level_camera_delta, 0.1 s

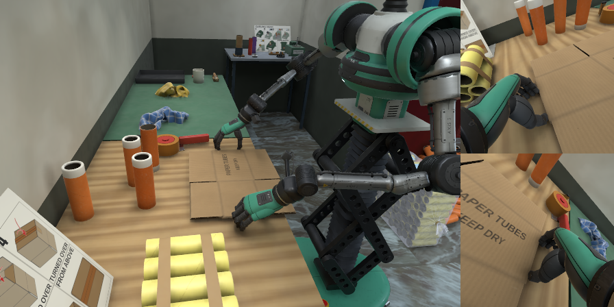R 17 584 1148, 0 100 2, -100 0 -10, 68, tips 11 8 124, 15 91 125, 3 90 125, -12 92 122, -28 93 108. L 82 578 709, -7 93 36, 99 2 15, 52, tips 16 -13 124, 19 -80 125, 4 -80 125, -12 -80 121, -28 -82 110. Base. Camera 599, 2 47 88, 100 -4 0

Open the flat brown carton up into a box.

R503494489498497500503t504497500i506499501m501500500r500500500l500500500 L502502513504503500499t500500500i508502501m500499500r500499501 B500500500
